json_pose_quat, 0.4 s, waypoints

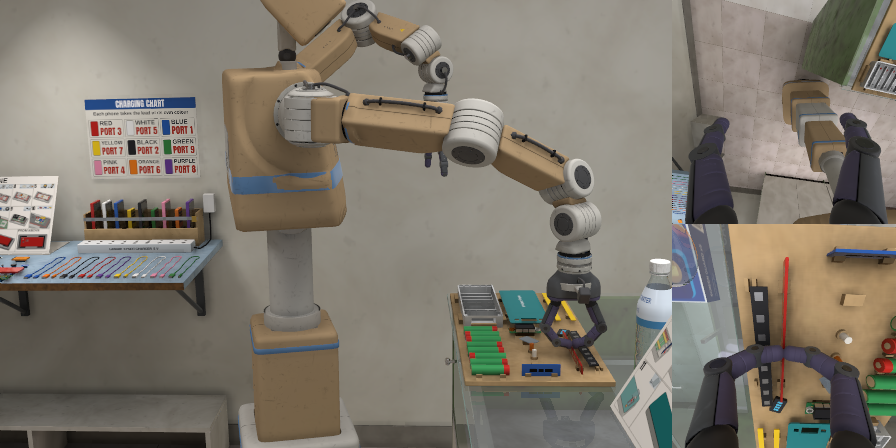R 466 -428 24, 0 0 -100, -97 24 0, 0, tips 0 -8 130, 0 7 131. L 396 218 267, 0 0 -100, 0 -100 0, 126, tips 0 75 146, 0 -74 147. Base. Camera -163 -1765 580, 15 97 -22, 99 -16 -3
{"right": {"position": [0.466, -0.428, 0.024], "rotation": [0.001, 0.615, -0.789, 0.002], "gripper": 0.000, "thumb": [0.000, -0.008, 0.130], "index": [0.000, 0.007, 0.131]}, "left": {"position": [0.396, 0.218, 0.267], "rotation": [0.001, -1.000, 0.000, 0.001], "gripper": 0.126, "thumb": [0.000, 0.075, 0.146], "index": [0.000, -0.074, 0.147]}, "base": [0.000, 0.000, 0.000]}

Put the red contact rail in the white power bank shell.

{"right": {"position": [0.466, -0.427, 0.026], "thumb": [0.000, -0.003, 0.127], "index": [0.000, -0.002, 0.126]}, "left": {"position": [0.396, 0.217, 0.267]}}
